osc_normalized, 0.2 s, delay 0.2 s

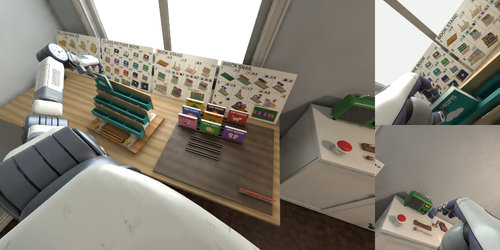R 501 -405 379, 53 0 -85, 85 0 53, 96, tips 15 -12 123, 21 106 124, 4 106 125, -13 107 122, -28 104 102. L 386 819 286, 15 22 -96, -98 -12 -18, 10, tips 14 -34 124, 24 -59 125, 6 -59 125, -10 -43 56, -22 -42 51. Base. Head 37 52. Camera 110 44 753, 49 36 -79, 60 -80 0

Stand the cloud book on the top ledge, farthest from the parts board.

[0.000, 0.000, 0.000, 0.000, 0.000, 0.000, -1.00, 0.000, 0.000, 0.000, 0.000, 0.000, 0.000, 0.000, 0.000, 0.000, 0.000, 0.000, 0.000, 0.000, 0.000, 0.000, 0.000, 0.000, 0.000, 0.000, 0.000, 0.000, 0.61, 0.000, 0.000, 0.000, 0.000, 0.000, 0.000, 0.000, 0.000, 0.000, 0.002, 0.003, 0.016, -0.002, 0.006, 0.006, 0.000, 0.000, 0.000, 0.000, 0.000]
